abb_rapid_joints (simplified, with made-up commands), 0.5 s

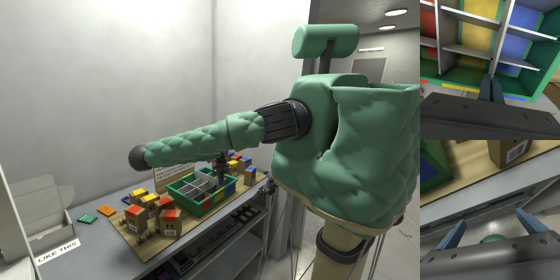R joints -31 11 -27 135 -22 -71 28, 382 -97 37, 57 0 -82, 0 -100 0, 110. L joints 67 43 -99 124 62 -79 97, 534 107 125, -1 0 -100, 21 -98 0, 3. Torso joints 863. Base. Camera -340 812 769, 78 -55 -31, -58 -81 -1
T_ROB_R: MoveAbsJ [-31.4,11.0,-26.9,135.0,-21.6,-70.9,28.4], v10, fine, tool0;
T_ROB_R: g_MoveTo 110.0;
T_ROB_L: MoveAbsJ [67.1,43.5,-99.3,124.1,61.8,-79.5,97.0], v10, fine, tool0;
T_ROB_L: g_MoveTo 3.0;
Set_torso [863.1];
Set_base [0.0,0.0,0.0];

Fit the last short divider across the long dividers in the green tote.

T_ROB_R: MoveAbsJ [-31.4,11.0,-26.9,134.9,-21.6,-70.8,28.5], v10, fine, tool0;
T_ROB_L: MoveAbsJ [64.7,42.7,-100.6,121.5,58.8,-77.2,96.5], v80, fine, tool0;
T_ROB_L: g_MoveTo 0.3;
